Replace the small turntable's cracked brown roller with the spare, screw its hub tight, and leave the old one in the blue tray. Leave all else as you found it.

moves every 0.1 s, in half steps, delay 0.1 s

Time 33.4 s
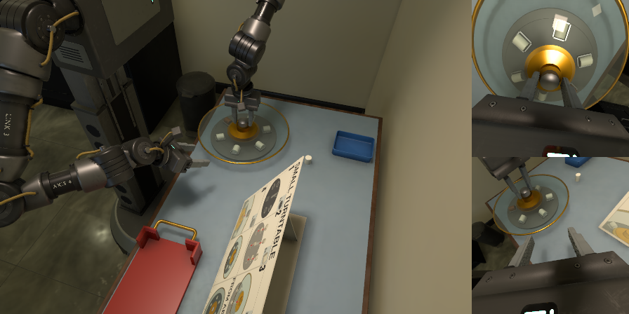C548 R469689422564560549561500421068e371648355 L501702471500600500407500536043e530595509

L500498500500618500500
L500500500500618500500e502508507
L500500500500612500500
L499500501500576500500e501504504
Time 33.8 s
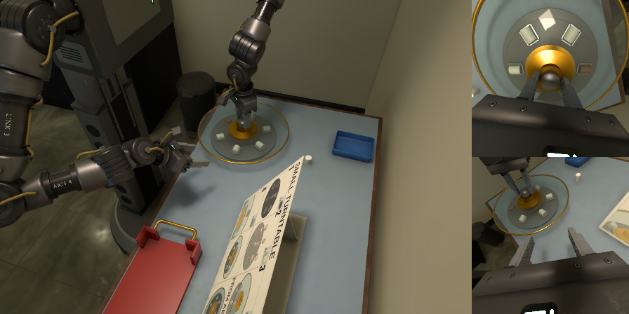C548 R469689422564560549561500421068e371648355 L501702471500600500461500592043e530594508

L500500500500532500500
hold
L500500500500500500480
hold
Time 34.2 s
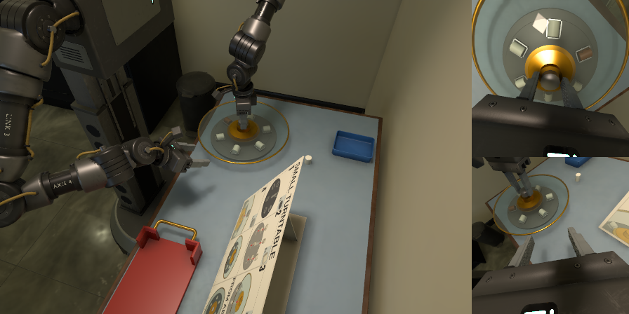C548 R469689422564560549561500421068e371648355 L501702471500600500494500600043e530595509

hold
hold
hold
hold
L501500501500454500500
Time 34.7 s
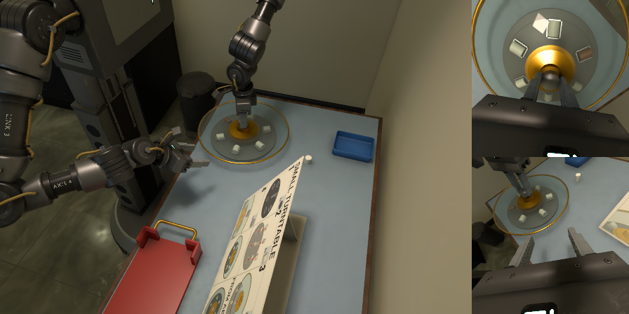C548 R469689422564560549561500421068e371648355 L501702471500600500494500600034e530595509

L501500501500410500500
L501500501500384500500
L500500503500382500500
L500500503500382500500
